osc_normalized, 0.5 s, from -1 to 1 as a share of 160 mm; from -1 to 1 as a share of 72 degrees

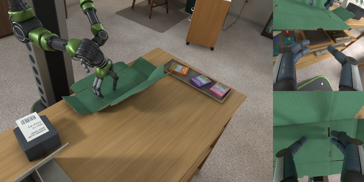R 538 -73 30, 21 -5 -98, -3 -100 4, 66, tips 0 -42 146, 12 41 146, -12 41 146. L 325 19 -22, 78 -50 -39, -45 -87 21, 47, tips 0 33 145, 12 -31 147, -12 -31 146. Base. Camera 1101 -571 746, -45 57 -68, 73 68 9

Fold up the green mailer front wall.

[-0.012, -0.003, -0.091, 0.000, 0.000, 0.000, -0.04, 0.000, 0.000, 0.000, 0.000, 0.000, 0.000, 0.000, 0.000, 0.000, 0.190, -0.018, 0.064, 0.000, 0.008, 0.006, 0.24, 0.000, 0.000, 0.000, 0.000, 0.000, 0.000, 0.000, 0.000, 0.000, 0.000, 0.000, 0.000]
